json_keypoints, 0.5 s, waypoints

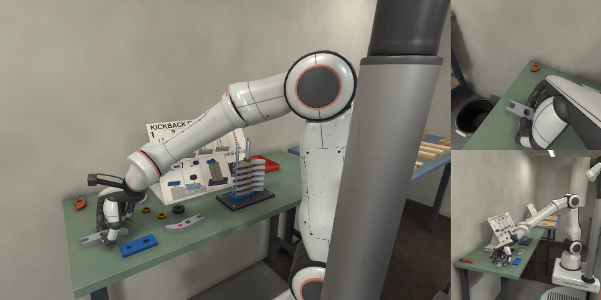R 523 338 -3, -7 33 -94, 100 8 -5, 14, tips 24 41 153, 25 91 155, 9 62 100, -14 57 90, -30 56 81. Base. Camera -156 380 451, 79 -53 -30, -55 -84 2
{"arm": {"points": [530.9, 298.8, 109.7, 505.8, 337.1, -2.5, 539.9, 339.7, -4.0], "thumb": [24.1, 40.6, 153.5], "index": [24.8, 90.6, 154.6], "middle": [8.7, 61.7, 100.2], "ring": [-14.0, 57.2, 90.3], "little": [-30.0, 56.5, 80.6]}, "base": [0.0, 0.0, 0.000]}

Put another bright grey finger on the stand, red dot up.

{"arm": {"points": [530.4, 293.9, 147.6, 511.6, 332.6, 35.1, 531.5, 334.1, 34.1], "thumb": [25.3, 54.7, 149.1], "index": [27.4, 76.1, 149.0], "middle": [8.7, 61.8, 92.1], "ring": [-13.8, 58.3, 82.5], "little": [-30.0, 58.6, 74.4]}, "base": [-0.2, 0.0, 0.000]}
